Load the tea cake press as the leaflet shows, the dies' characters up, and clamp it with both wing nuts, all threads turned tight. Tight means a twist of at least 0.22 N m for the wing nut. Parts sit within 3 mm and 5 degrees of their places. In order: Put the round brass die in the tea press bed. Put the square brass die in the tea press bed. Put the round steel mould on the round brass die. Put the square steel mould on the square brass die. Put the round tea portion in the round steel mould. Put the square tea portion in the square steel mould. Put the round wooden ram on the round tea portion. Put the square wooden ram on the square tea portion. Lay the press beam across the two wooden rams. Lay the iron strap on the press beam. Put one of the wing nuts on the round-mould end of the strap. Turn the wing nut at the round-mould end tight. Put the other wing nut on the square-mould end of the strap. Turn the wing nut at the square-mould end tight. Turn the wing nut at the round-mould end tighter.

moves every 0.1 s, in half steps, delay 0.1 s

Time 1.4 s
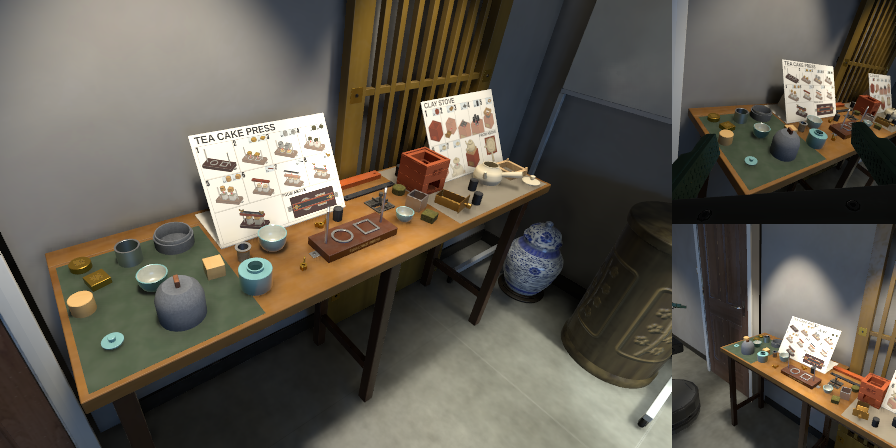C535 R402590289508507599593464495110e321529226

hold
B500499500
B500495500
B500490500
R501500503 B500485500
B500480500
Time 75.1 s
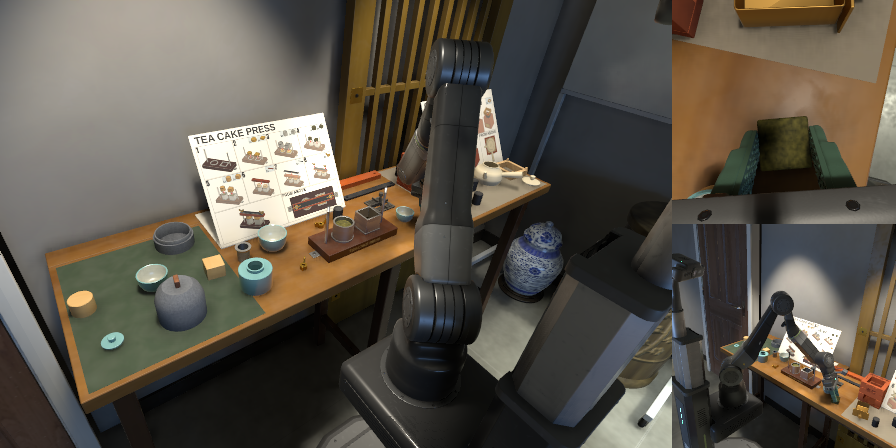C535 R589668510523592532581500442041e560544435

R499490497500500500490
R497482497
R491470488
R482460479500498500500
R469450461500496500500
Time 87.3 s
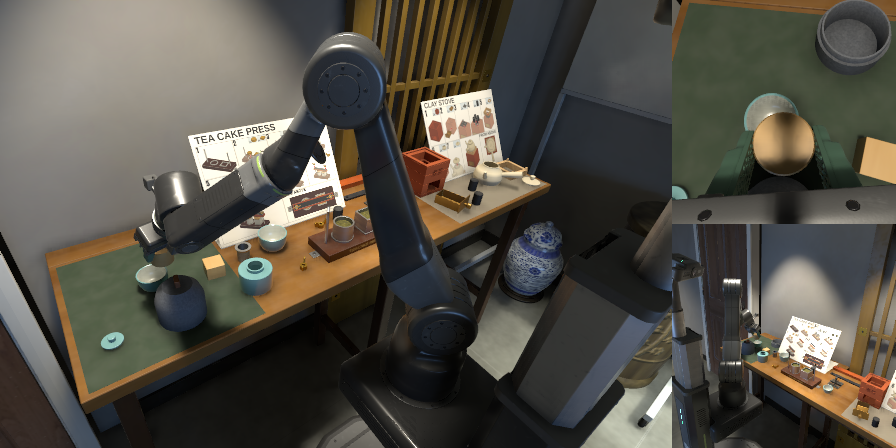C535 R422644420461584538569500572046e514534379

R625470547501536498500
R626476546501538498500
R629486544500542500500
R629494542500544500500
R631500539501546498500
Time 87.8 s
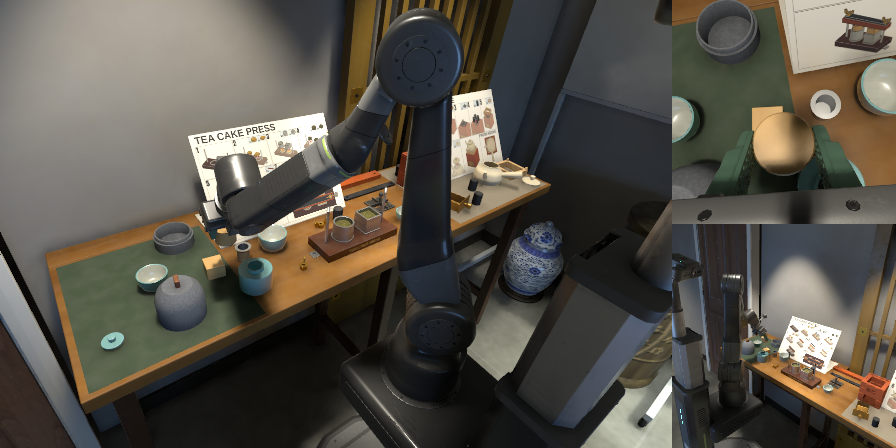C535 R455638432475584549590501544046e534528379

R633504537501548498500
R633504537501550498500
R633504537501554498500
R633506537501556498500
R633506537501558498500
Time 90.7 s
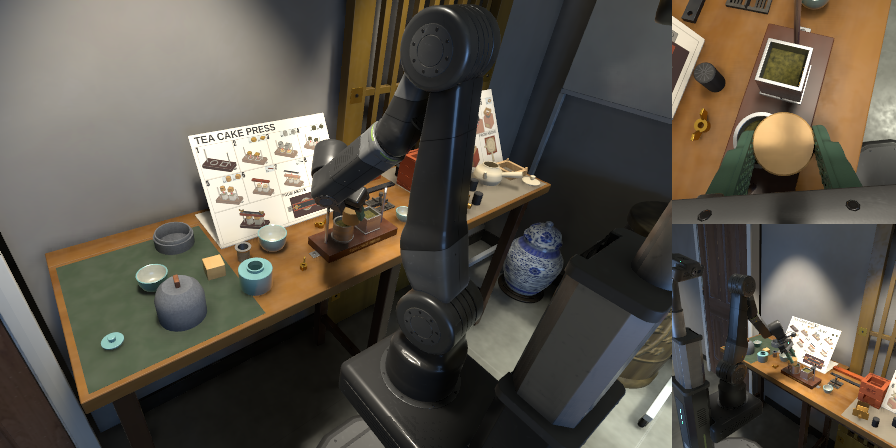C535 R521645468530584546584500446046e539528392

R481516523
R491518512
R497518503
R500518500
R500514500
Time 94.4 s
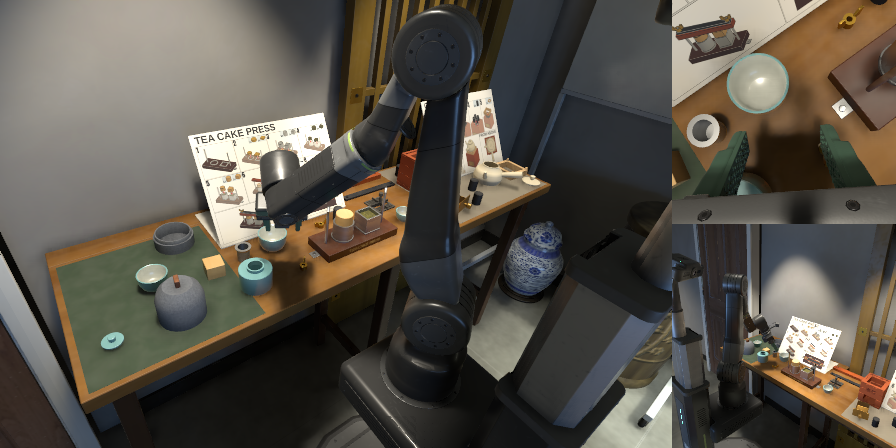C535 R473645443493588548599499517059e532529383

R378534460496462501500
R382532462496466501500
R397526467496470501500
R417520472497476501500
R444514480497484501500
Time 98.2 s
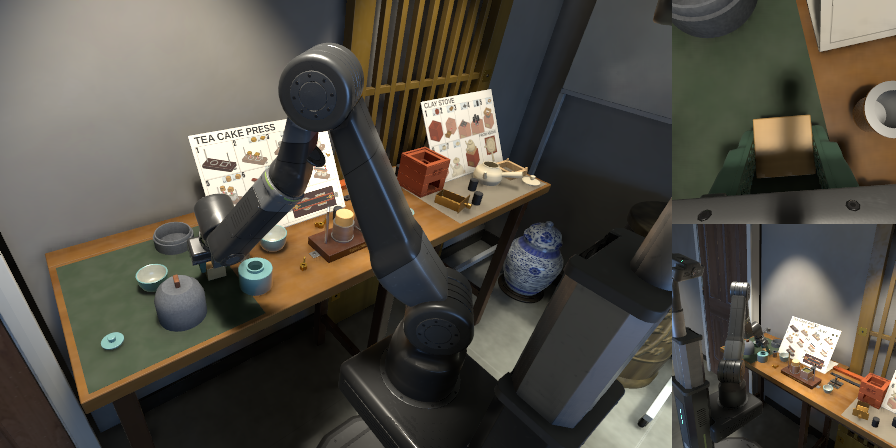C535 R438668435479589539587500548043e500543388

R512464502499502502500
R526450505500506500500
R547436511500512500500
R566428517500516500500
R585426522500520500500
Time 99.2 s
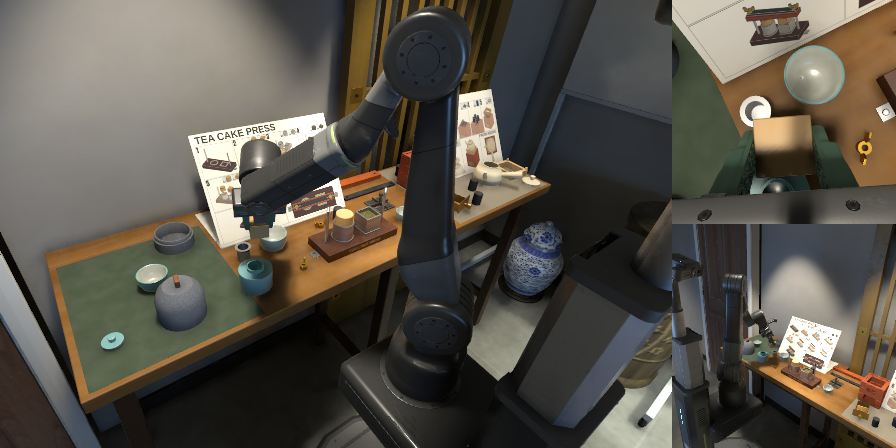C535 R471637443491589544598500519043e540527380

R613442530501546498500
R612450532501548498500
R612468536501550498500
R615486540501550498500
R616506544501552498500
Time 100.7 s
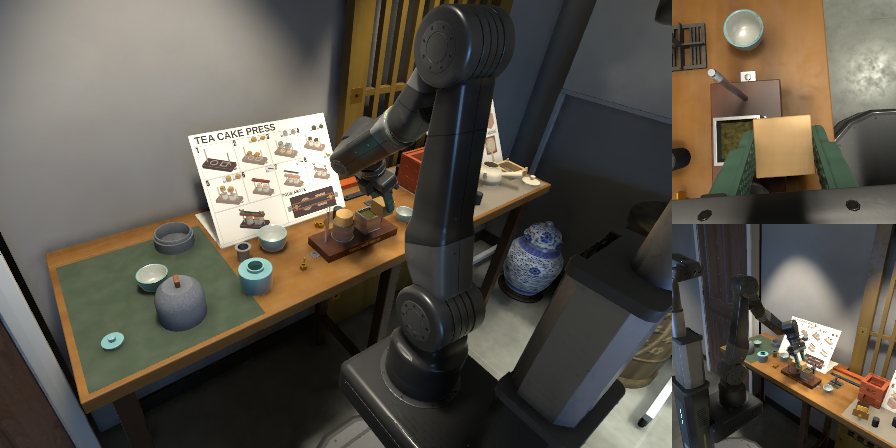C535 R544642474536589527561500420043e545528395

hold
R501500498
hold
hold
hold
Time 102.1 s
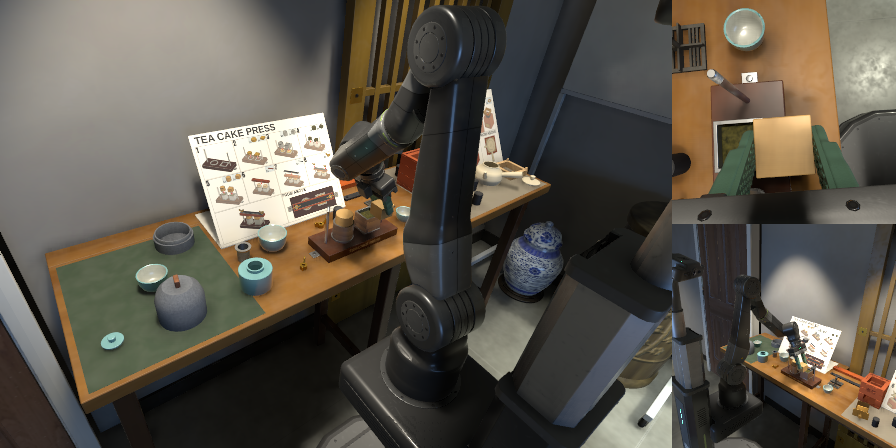C535 R544644474536589527560500420043e544528396

R491502512500502500500
R484506522
R476508532
R473510535
R475512534
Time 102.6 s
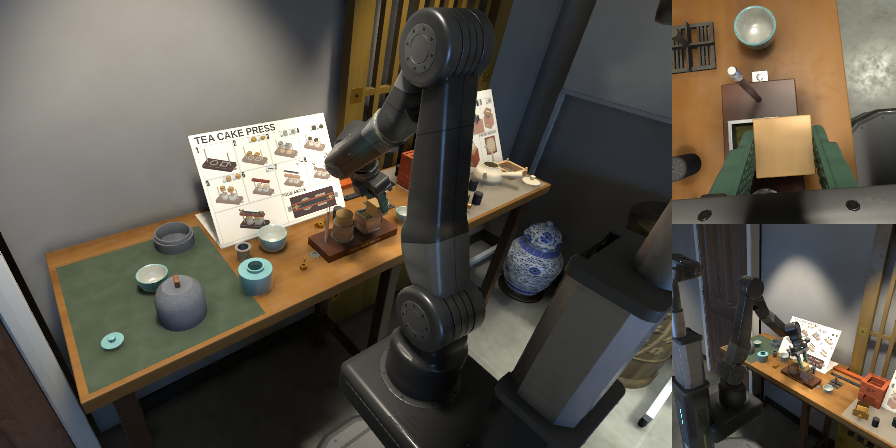C535 R540645480537589527560500420043e540531403

R483514524
R490516511
R497518503
R500518500
R501514498
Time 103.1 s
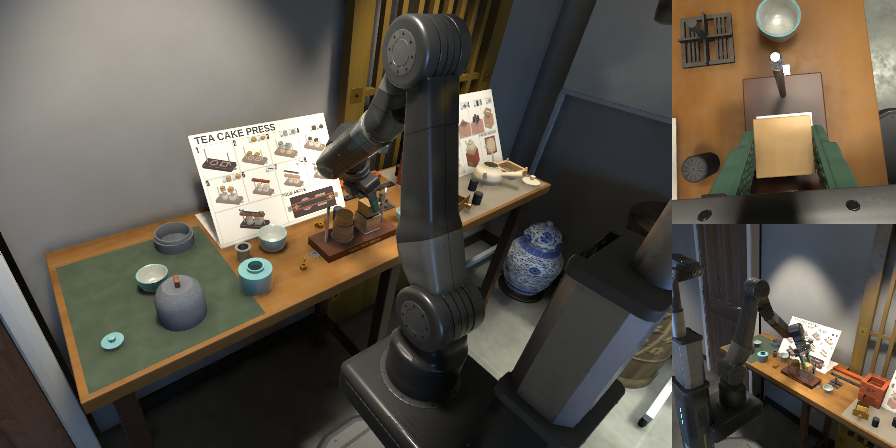C535 R536650484537589527560500420043e537533408

R501508498
hold
R501500498
hold
hold
R501500498500500500510
R501500498500500500509
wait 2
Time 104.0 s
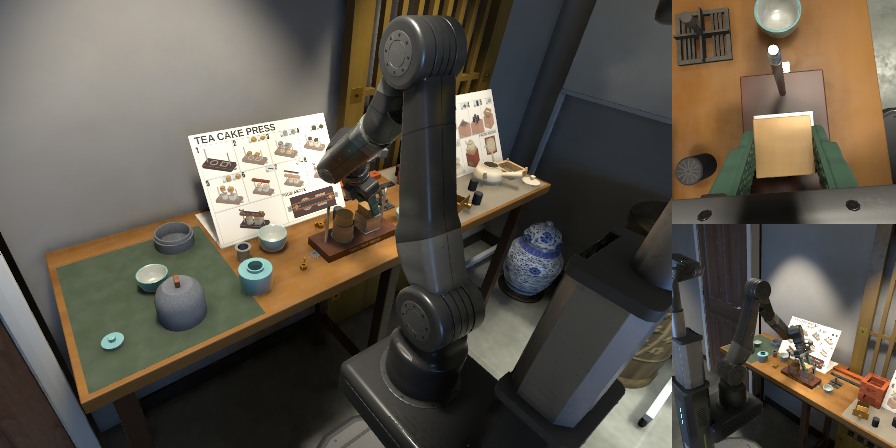C535 R536651484536589527560500420043e536533409

hold
hold
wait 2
R500492500
R500484500
R500468500501500503500
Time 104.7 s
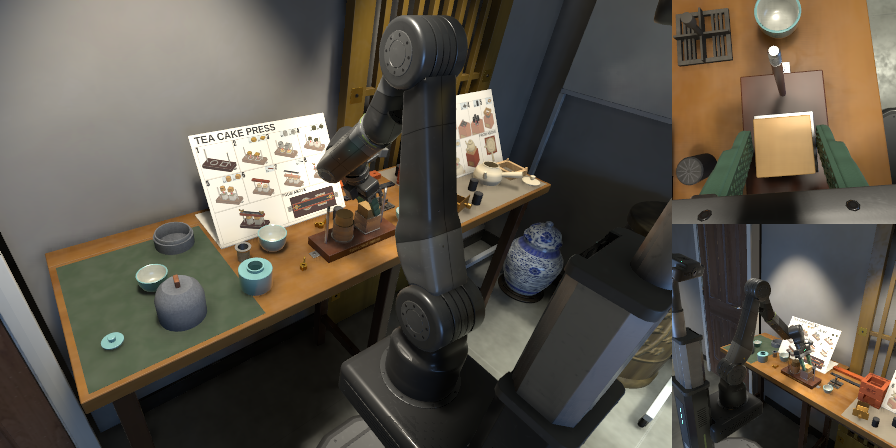C535 R536650484537589527560500420052e537533408

R499456504502498505500
R498450518503498510500
R495452537503498514500
R493466561506496519500
R492482582504496523500
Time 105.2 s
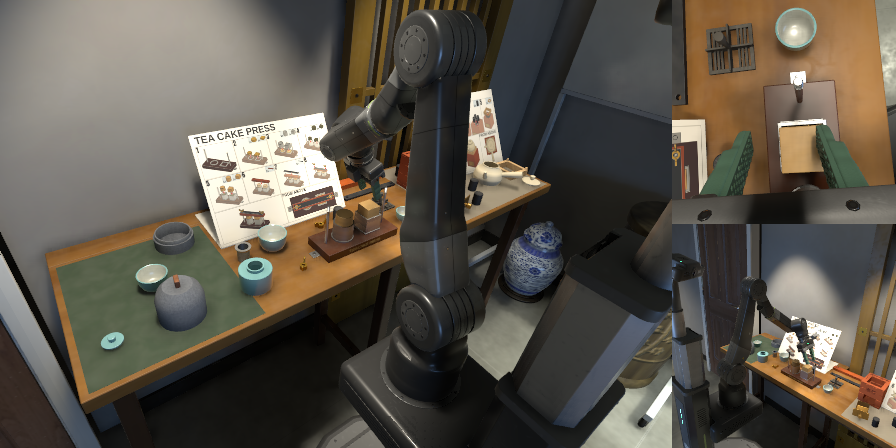C535 R535639492526592531561509421052e541531404

R490502603501496528500
R489514613498496529509
R490518617494496528500
R490518616489496524500
R493518614486498521500
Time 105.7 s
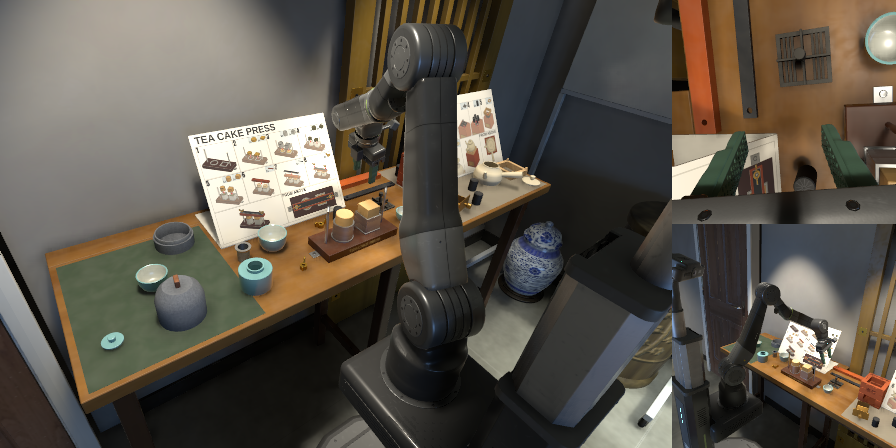C535 R533642522502596527560520422061e540540426

R493516612483498517500
R495516609483498511500
R496514605485498507500
R497512590490500505500
R497508573493500502500
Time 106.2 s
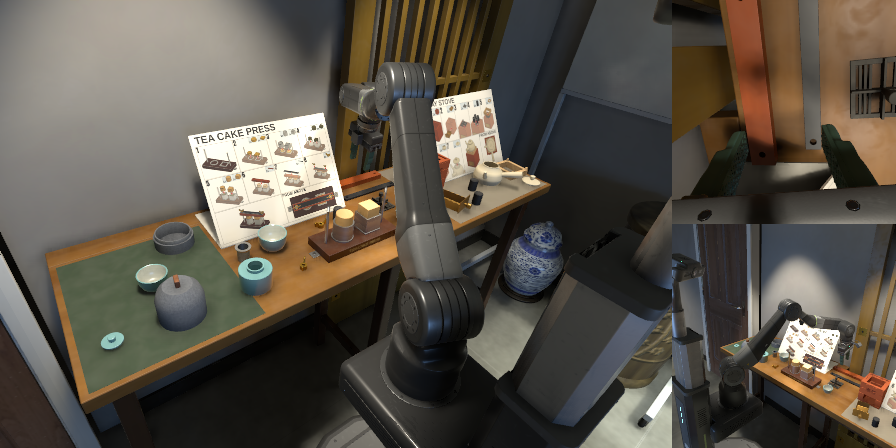C535 R531647550492599512559514421061e539563454

R499504551496500501500
R497502531
R500500513500500500500
hold
hold
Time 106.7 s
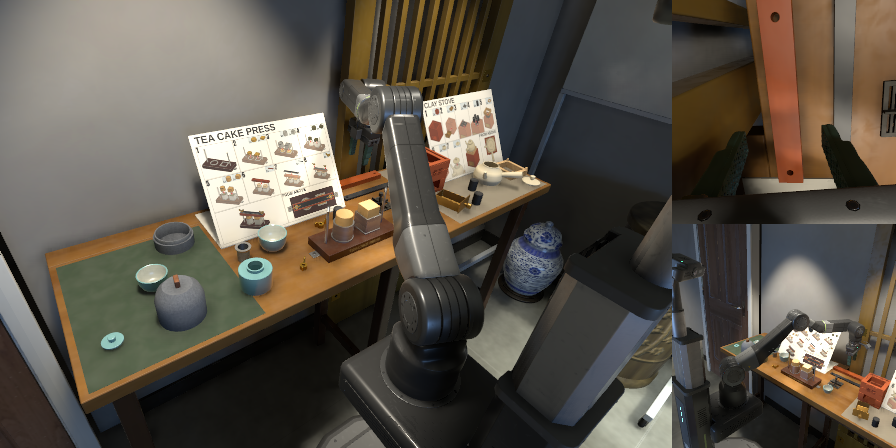C535 R531648558492599509559512420061e539573461

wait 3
R497496497
hold
R499496496
hold
hold
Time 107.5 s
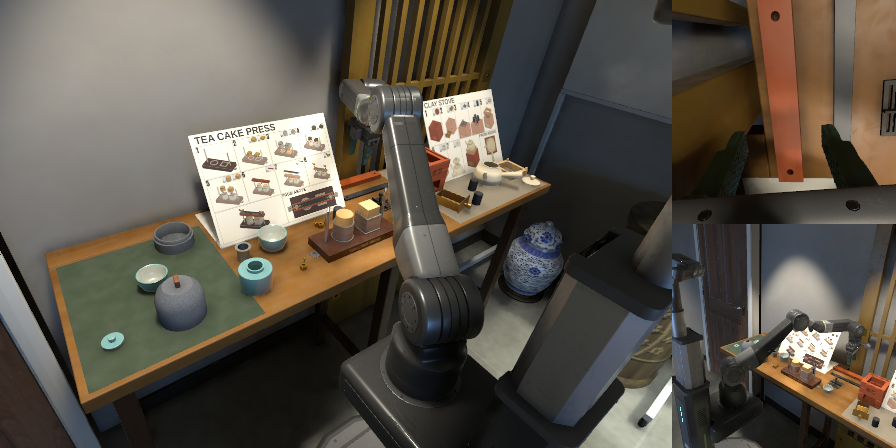C535 R531648558492599509559512420061e539572461

R499510497
R498524499
R498544499
R498560499
R498568499
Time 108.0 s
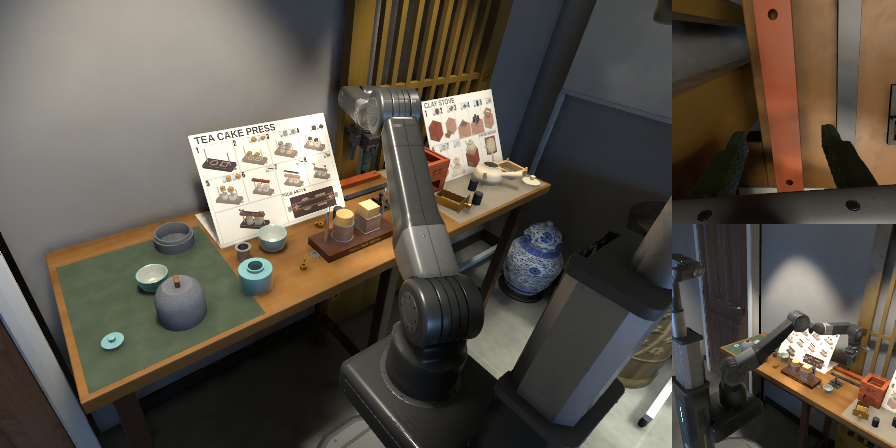C535 R531657558492599509559512420061e538575463

R500566500
R501554498
R501542498
R499528497
R499516497
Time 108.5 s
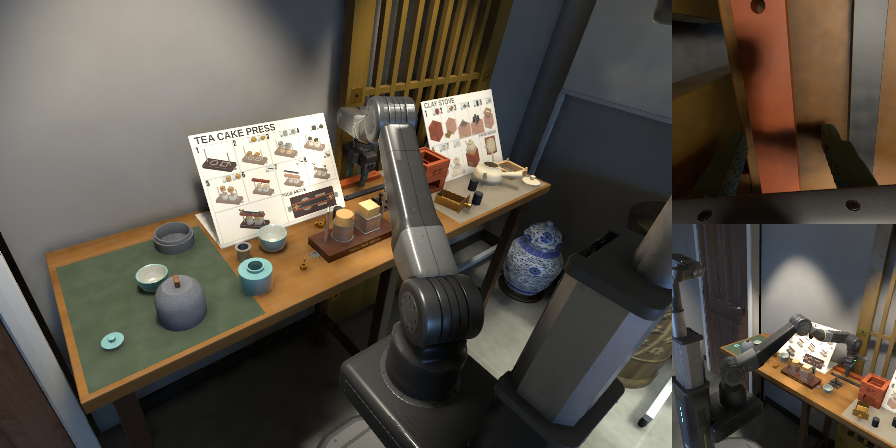C535 R531670559492599509559512420061e538580466

R499506497
hold
hold
hold
R499498496501500498460
R499498496501500498460
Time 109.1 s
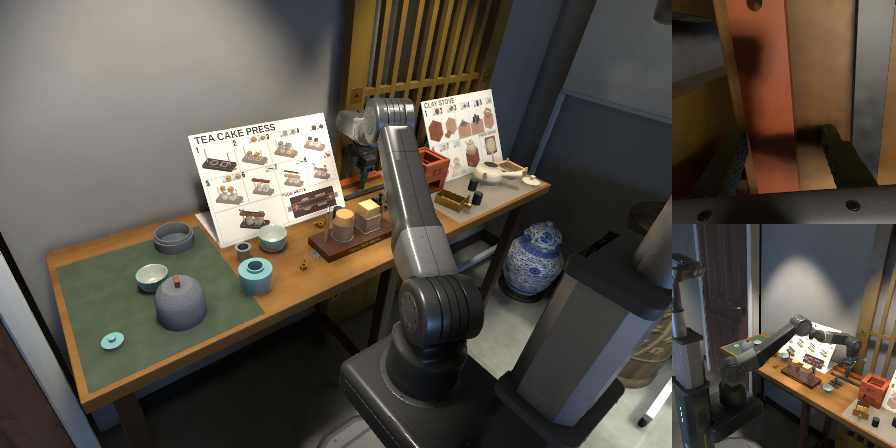C535 R531672559493599509559512420061e537580466

R501496498500500500460
R500496500502500501460
R501500498500500500462
hold
hold
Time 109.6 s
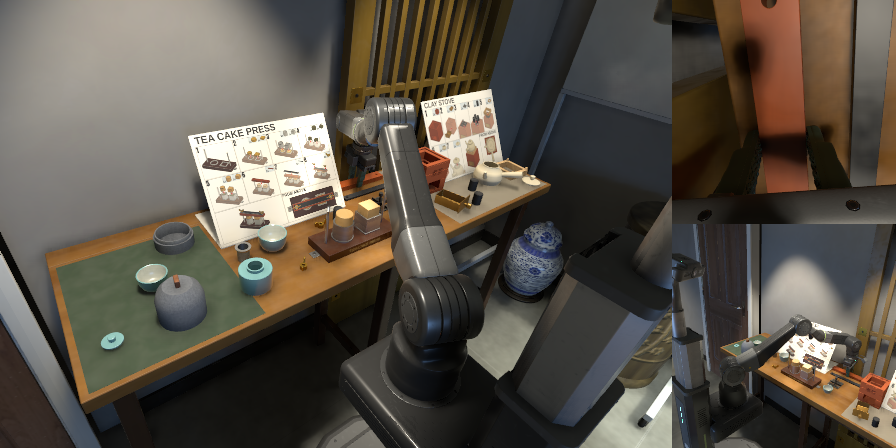C535 R531671559493599509559512420036e537580466

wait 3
R499492497
R501482498
R503462497
R510444497
R518422496
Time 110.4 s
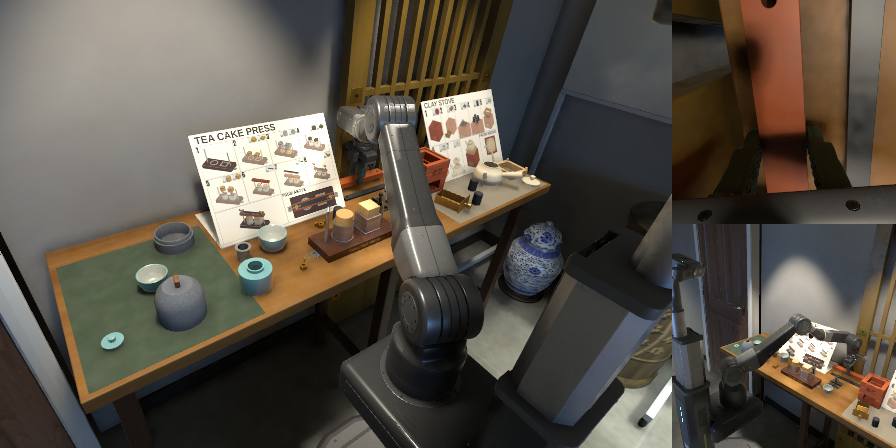C535 R532665559493599509559512420036e538578465

R525408494
R530400487
R532404475498500499500
R526412456
R516422438497500497500
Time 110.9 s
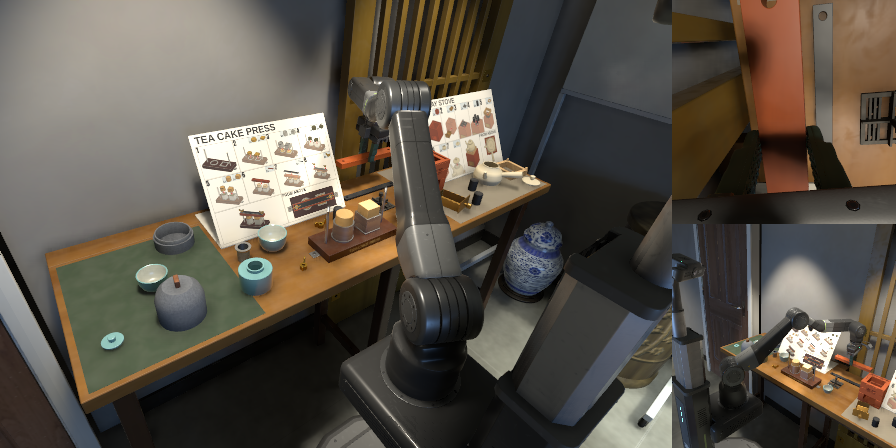C535 R539641554493599509559511420036e543566457

R506436417497500497500
R500452400495500496500
R500466389495500496500
R502476384495500496500
R507486381
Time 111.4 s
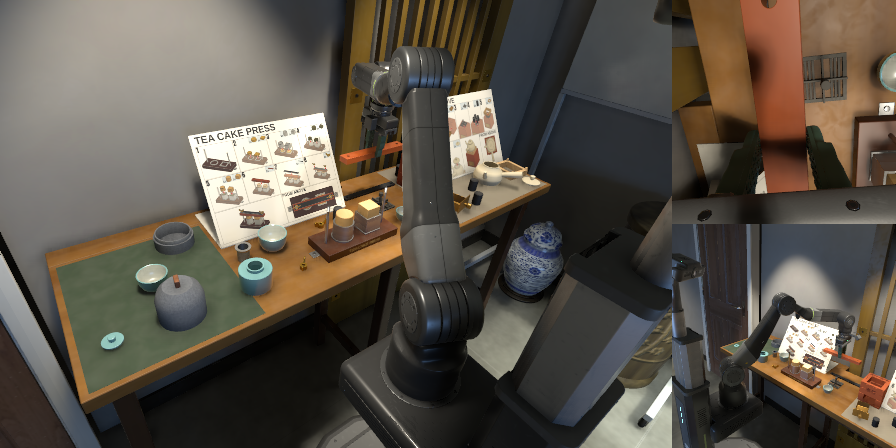C535 R540630528496600506559507420036e545545435

R509492380496500499500
R512498379494500498500
R514500380495500496500
R513502381495500496500
R512502385495500496500
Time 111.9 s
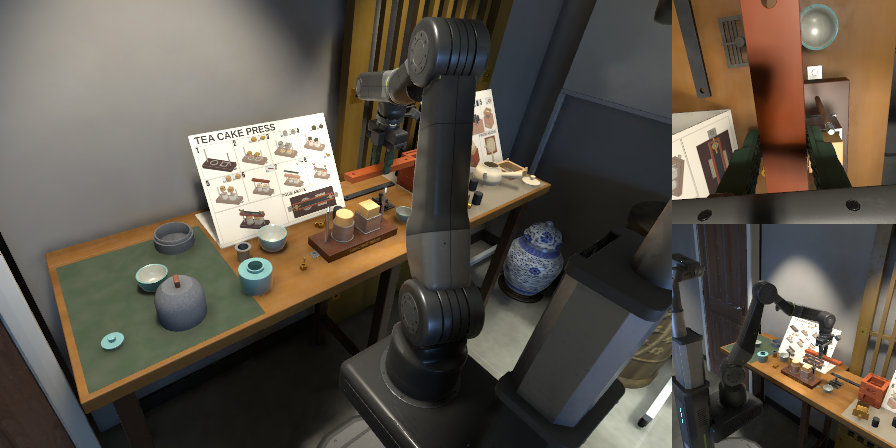C535 R543629497498600503560503420036e548532411

R509502399
R506502417496500499500
R505500444
R501500467
R499500485
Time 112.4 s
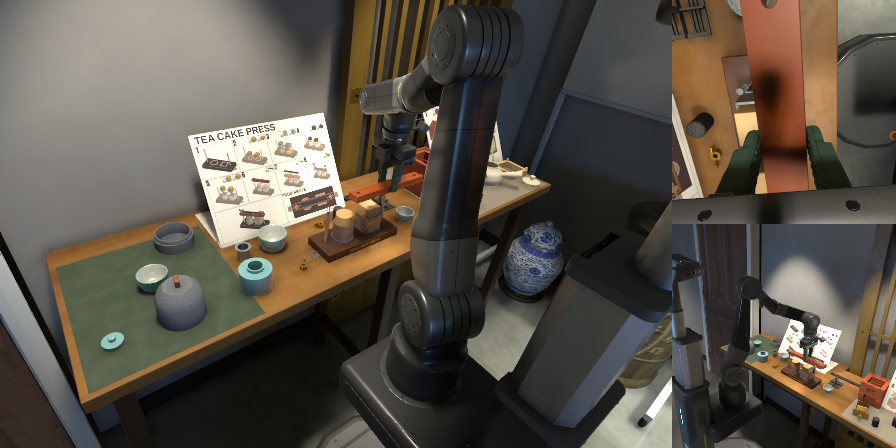C535 R545630478500600500560500420036e551528396

hold
R501498498
hold
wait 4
R500500500
hold
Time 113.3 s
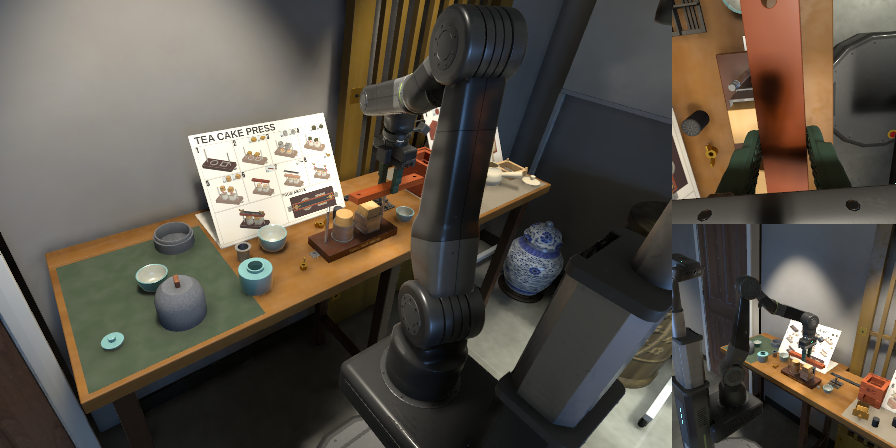C535 R545630477500600500560500420036e551528396

hold
hold
R492498499
R482500498
R465500498
R450502497
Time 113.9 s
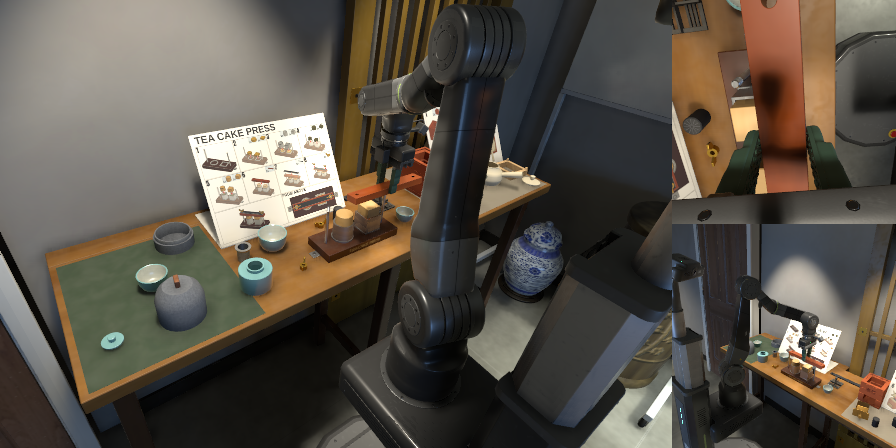C535 R542631477500600500560500420036e550528396

R441502498
R441502498
R450506497
R463510497
R480514497
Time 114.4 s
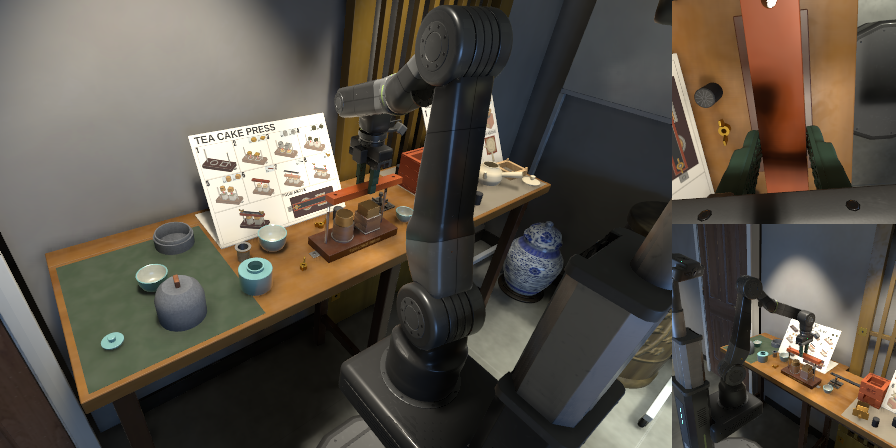C535 R528632477500600500560500420036e546529398

R492516497
R499516497
R500514500
R500510500
R501506498
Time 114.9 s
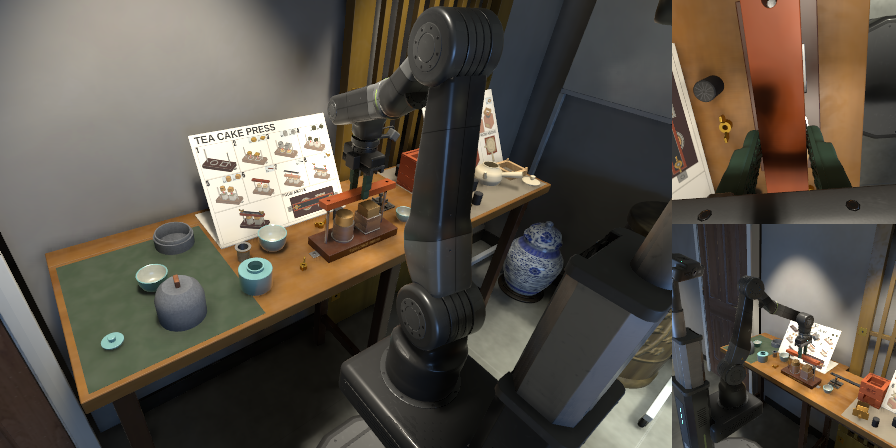C535 R526636477500600500560500420036e545529401

R501502498
hold
hold
hold
R501502498
R501506498
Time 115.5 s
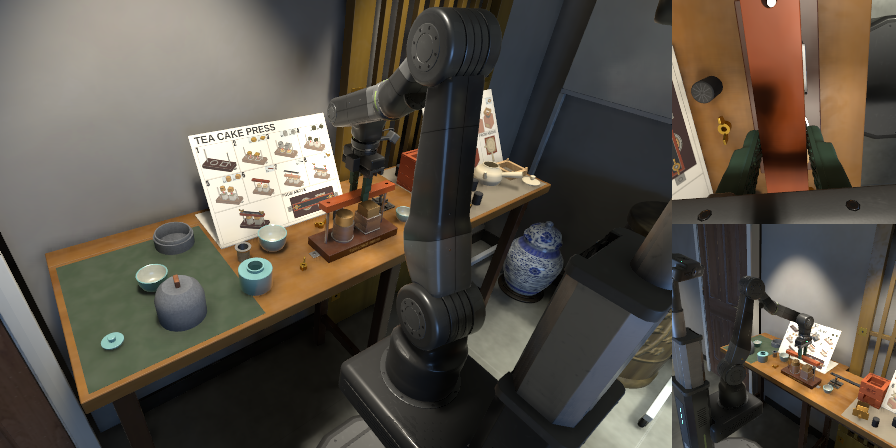C535 R526637477500600500560500420036e545529401

R501510498
R501514498
R501512498
R500508500
hold
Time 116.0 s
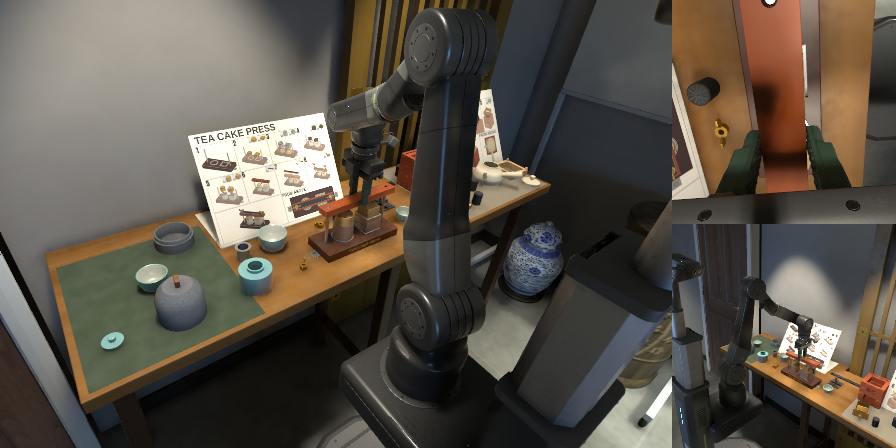C535 R527640477500600500560500420036e544530402

hold
hold
R502500501
R504500501
R503498503
R501498504501500498500
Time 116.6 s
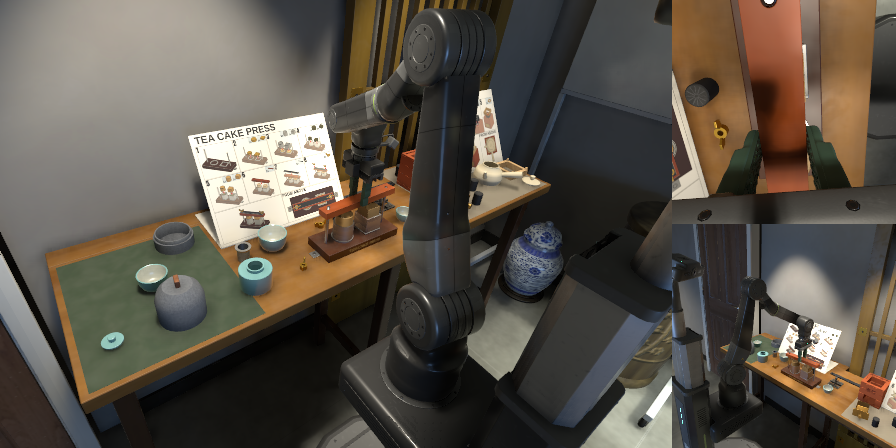C535 R527641477499600499560500420036e544530403

R499498504
R497498503
R496498501
R496498499
R497498497
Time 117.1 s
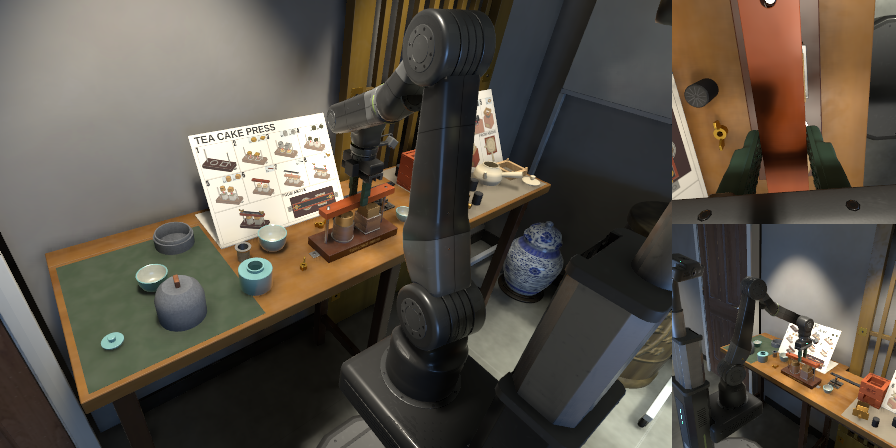C535 R526641477500600499560499420036e544530403

R498498495
R499498496
R502498494
R504498495
hold
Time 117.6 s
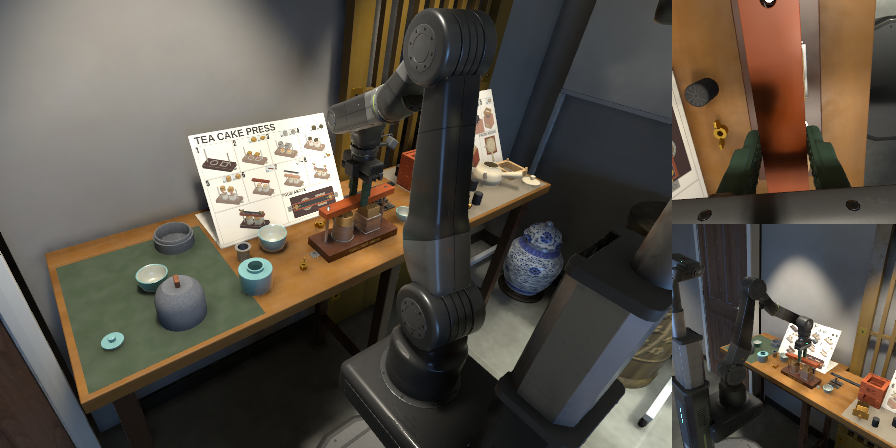C535 R527641477500600500560500420036e544530402

R505498498
R506498500
R504498501
hold
R502496501
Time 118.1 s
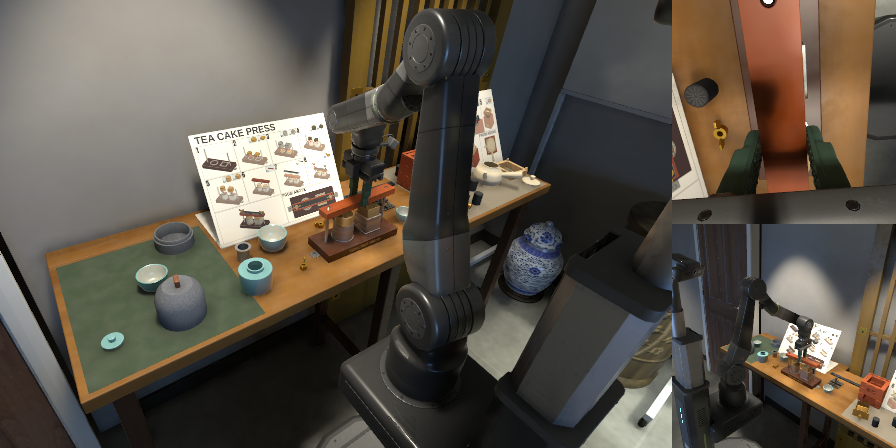C535 R527641477500600499560500420036e544530403

R498496499
hold
hold
hold
R501500498
R501504498
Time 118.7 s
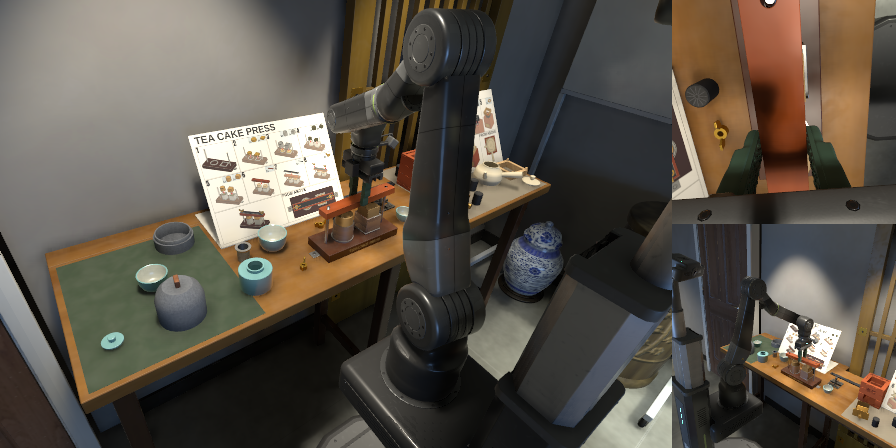C535 R527641477500600500560500420036e544530403

R501506498
R501504498
hold
hold
R501502498
R501506498
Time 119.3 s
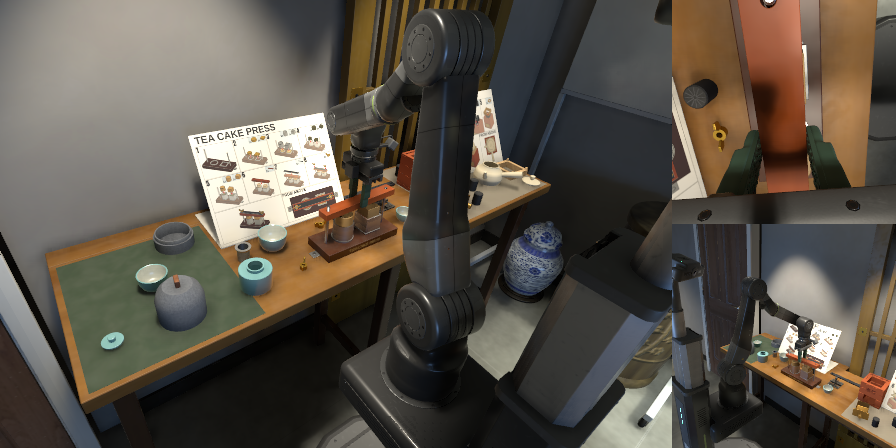C535 R527642477500600500560500420036e544530403

R501510498
R501512498
R500512500
R500508500
hold
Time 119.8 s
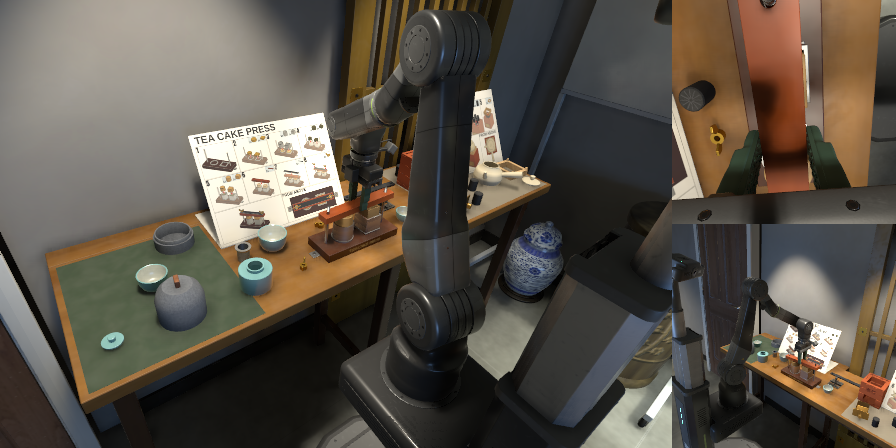C535 R527645477500600500559500420036e543531405

R501502498
hold
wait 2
R501502498501500498510
R501502498501500498509
hold
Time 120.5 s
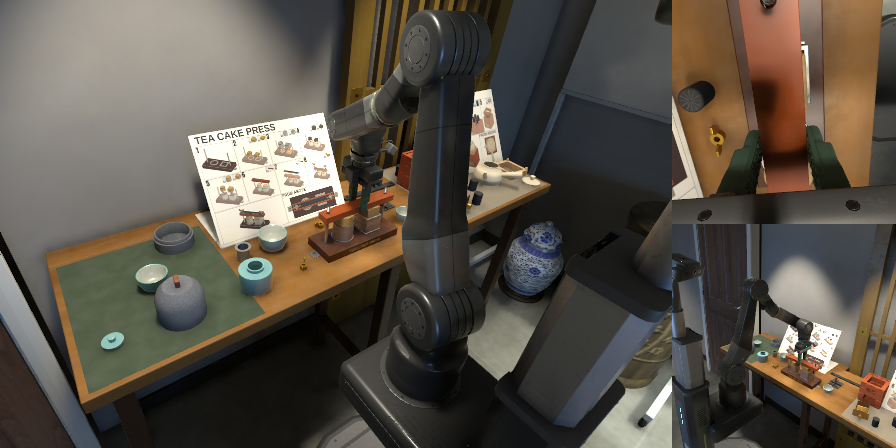C535 R527645477500600500560500420035e543531405

hold
hold
hold
hold
hold
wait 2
